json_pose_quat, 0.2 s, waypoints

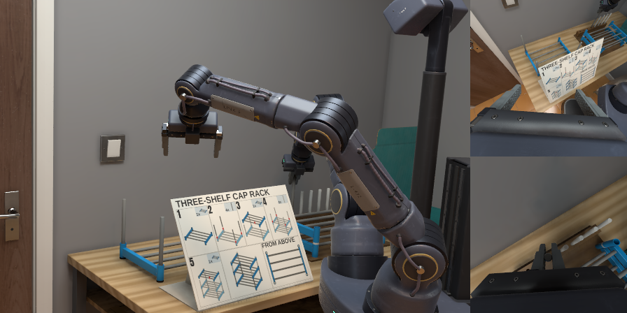R 77 -866 191, 1 -57 -82, -100 -3 0, 11. L 522 -104 423, -4 -65 -76, -100 6 0, 110. Base. Camera 631 1385 677, -14 -97 -17, -99 13 6
{"right": {"position": [0.077, -0.866, 0.191], "rotation": [0.211, 0.684, -0.665, 0.215], "gripper": 0.011}, "left": {"position": [0.522, -0.104, 0.423], "rotation": [0.255, 0.644, -0.680, 0.239], "gripper": 0.110}, "base": [0.000, 0.000, 0.000]}

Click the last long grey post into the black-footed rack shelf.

{"right": {"position": [0.193, -0.809, 0.229], "rotation": [0.190, 0.747, -0.593, 0.234], "gripper": 0.000}, "left": {"position": [0.523, -0.104, 0.422], "rotation": [0.253, 0.649, -0.677, 0.240]}}
